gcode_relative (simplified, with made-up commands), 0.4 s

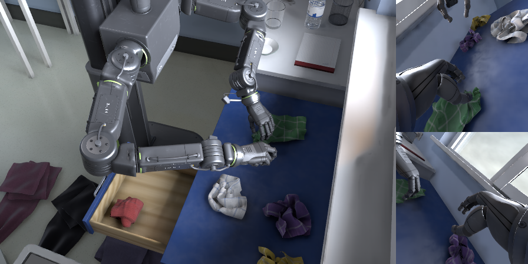R 545 -291 261, 39 27 -88, 73 50 47, 36, tips 13 15 104, 20 63 105, 5 64 105, -8 34 55, -18 33 50. L 499 -122 167, 13 -11 -99, -77 62 -17, 36, tips 13 -15 104, 17 -64 105, 3 -64 105, -11 -63 102, -23 -65 92. Base. Camera 606 -992 1217, -23 60 -77, 95 32 -3

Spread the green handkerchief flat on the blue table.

T1 G91 G1 X0.0 Y-0.3 Z-0.1 A0.0 B0.0 C0.0 S35.7
T2 G91 G1 X12.4 Y54.2 Z35.9 A2.5 B2.7 C5.4 S35.8
